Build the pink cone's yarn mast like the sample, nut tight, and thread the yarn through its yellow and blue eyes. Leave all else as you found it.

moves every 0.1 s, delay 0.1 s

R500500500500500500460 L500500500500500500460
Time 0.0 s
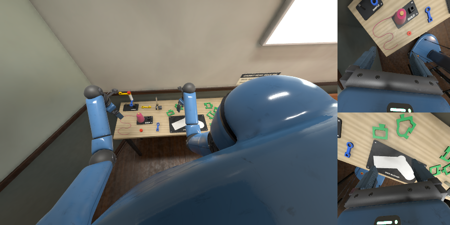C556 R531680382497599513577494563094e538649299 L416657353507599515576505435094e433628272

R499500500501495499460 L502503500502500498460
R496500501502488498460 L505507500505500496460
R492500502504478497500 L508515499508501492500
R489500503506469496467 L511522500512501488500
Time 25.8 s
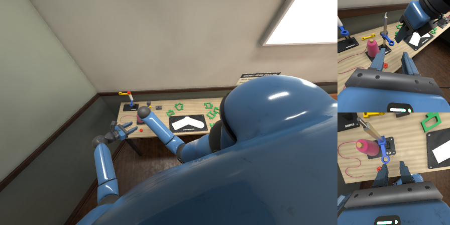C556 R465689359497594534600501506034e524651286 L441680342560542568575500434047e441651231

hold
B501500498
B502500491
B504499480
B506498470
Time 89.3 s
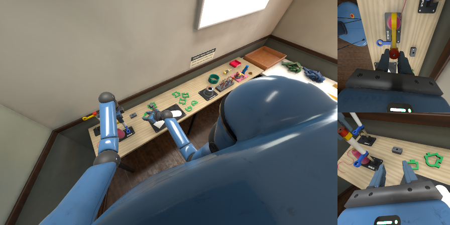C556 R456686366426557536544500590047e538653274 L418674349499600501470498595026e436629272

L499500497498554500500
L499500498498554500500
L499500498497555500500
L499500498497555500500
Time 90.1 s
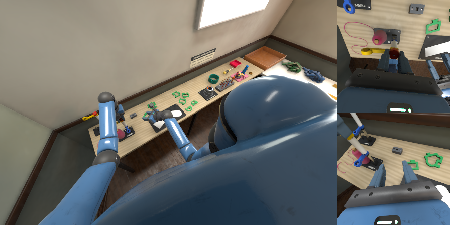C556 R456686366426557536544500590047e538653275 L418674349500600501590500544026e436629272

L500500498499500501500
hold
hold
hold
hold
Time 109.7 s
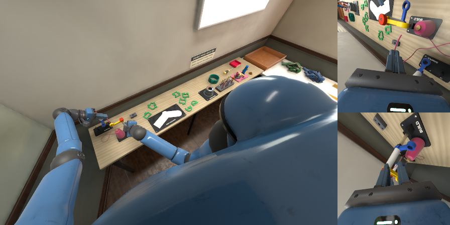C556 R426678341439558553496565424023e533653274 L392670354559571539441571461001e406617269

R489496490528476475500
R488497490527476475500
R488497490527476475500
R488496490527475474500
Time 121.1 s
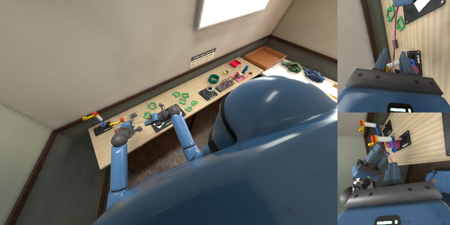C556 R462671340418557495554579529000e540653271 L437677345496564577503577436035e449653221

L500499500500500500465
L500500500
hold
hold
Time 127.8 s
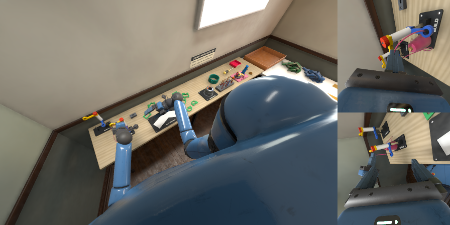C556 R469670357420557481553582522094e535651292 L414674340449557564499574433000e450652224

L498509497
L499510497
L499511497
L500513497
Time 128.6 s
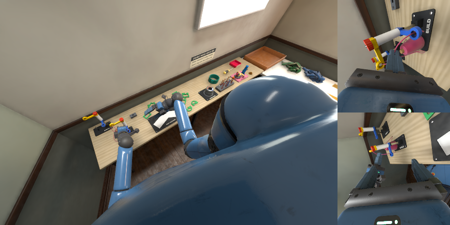C556 R469670357420557481553582522094e535651292 L414685338448557564499574433000e450653221

L507517499
L507514499
L506511500
L505508500
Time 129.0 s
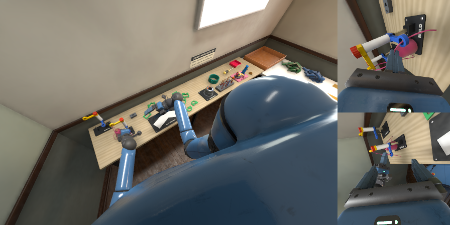C556 R469670357420557481553582522094e535651292 L416692337448557564499574433000e450653220

L503504500
hold
hold
hold
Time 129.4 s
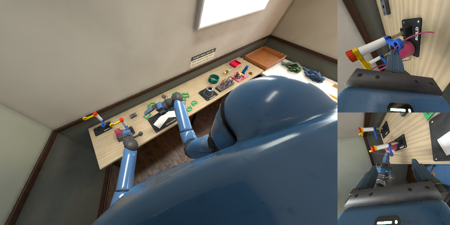C556 R469670357420557481553582522094e535651292 L418695338448557564499574433000e450653220

L500500500
hold
hold
hold
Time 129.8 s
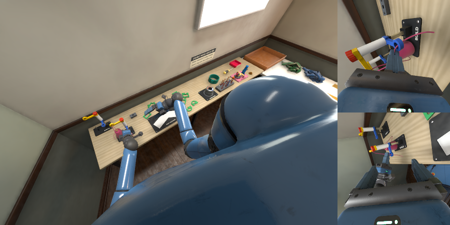C556 R469670357420557481553582522094e535651292 L418695338449557564499574433000e450653220

hold
hold
hold
hold
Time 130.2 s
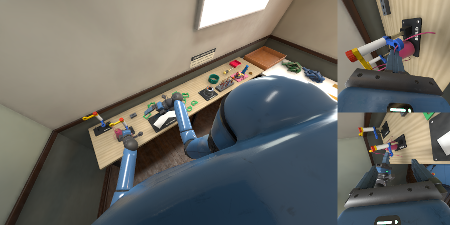C556 R469670357420557481553582522094e535651292 L418695338449557564499574433000e450653220

hold
hold
L500500500500500500518
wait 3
L501499499
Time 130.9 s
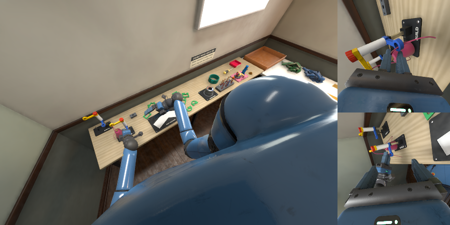C556 R469670357420557481553582522094e535651292 L418695338449557564499574433018e450653221

L503496496
L506493492
L509490488
L511487486500500500540
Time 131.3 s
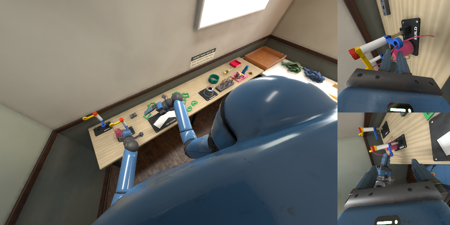C556 R469670357420557481553582522094e535651292 L420693335449557564499574433018e450653218

L512485485500500500540
L512484485500500500540
L514482483500500500540
L515479481500500500540
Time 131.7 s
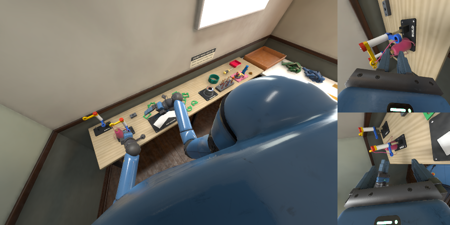C556 R469670357420557481553582522094e535651292 L425686328449557564499574433031e450653212

L514480482500500500540
L512483484500500500540
L509487489500500500531
L505493494
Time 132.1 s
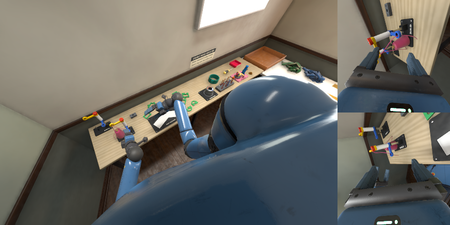C556 R469670357420557481553582522094e535651292 L431678321449557564499574433084e450653205

L502497498
hold
hold
hold
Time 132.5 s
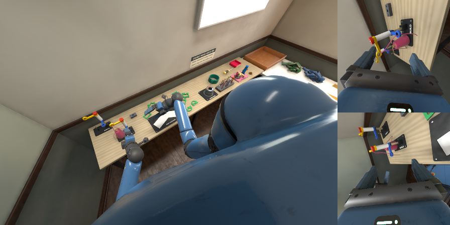C556 R469670357420557481553582522094e535651292 L432676320449557564499574433094e449653204

hold
hold
hold
hold
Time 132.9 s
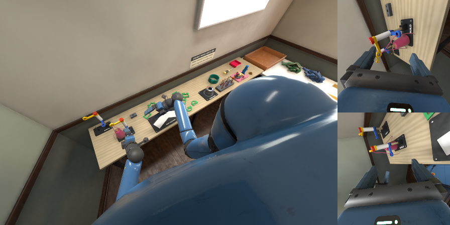C556 R469670357420557481553582522094e535651292 L432676320449557564499574433094e449653204

hold
hold
hold
hold
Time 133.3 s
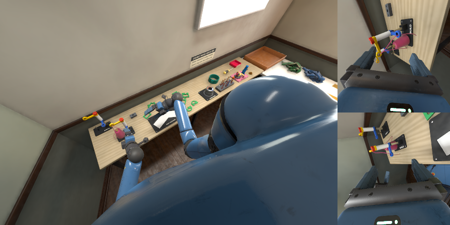C556 R469670357420557481553582522094e535651292 L432676320449557564499574433094e449653204

hold
hold
hold
hold
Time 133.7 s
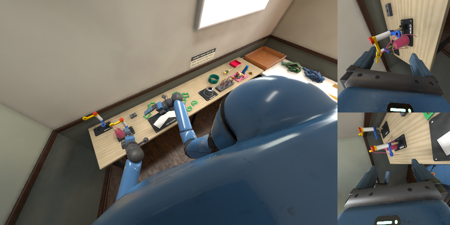C556 R469670357420557481553582522094e535651292 L432676320449557564499574433094e449653204

hold
hold
hold
hold
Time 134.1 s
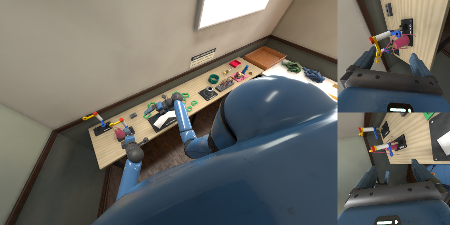C556 R469670357420557481553582522094e535651292 L432676320449557564499574433094e449653204

hold
hold
hold
hold
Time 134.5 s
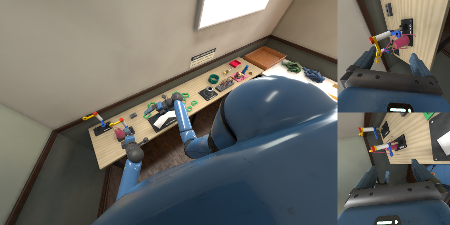C556 R469670357420557481553582522094e535651292 L432676320449557564499574433094e449653204

hold
hold
hold
hold
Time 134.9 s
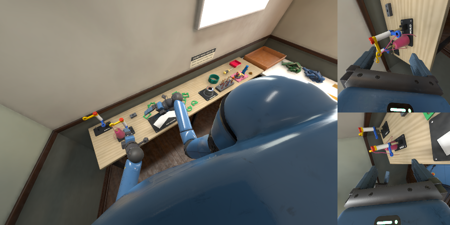C556 R469670357420557481553582522094e535651292 L432676320449557564499574433094e449653204

done
